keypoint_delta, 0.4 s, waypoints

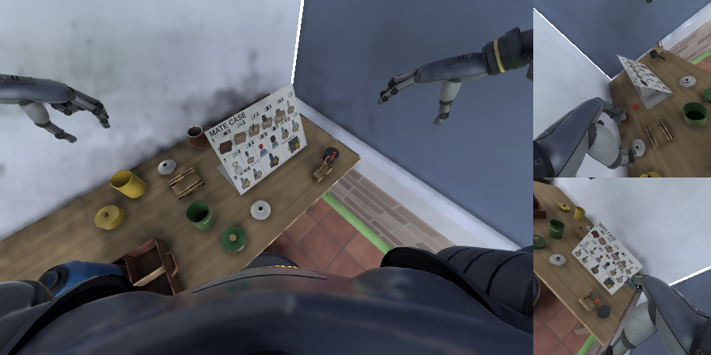R 355 301 368, 0 100 0, -82 0 58, 96, tips 15 -20 119, 22 113 120, 4 114 121, -12 115 117, -28 109 99. L -421 303 306, 0 100 0, -71 0 -71, 56, tips 15 -11 125, 24 -82 126, 7 -82 126, -10 -40 66, -22 -39 59. Base. Head -5 60. Camera 705, 0 87 50, 100 0 0

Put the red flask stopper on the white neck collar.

R499500501501500499501500499t500500500i500500500m500500500r500500500l499503497 L500500500496501498503501504t500500500i500500500m500500500r500500500l500500500 B510499385
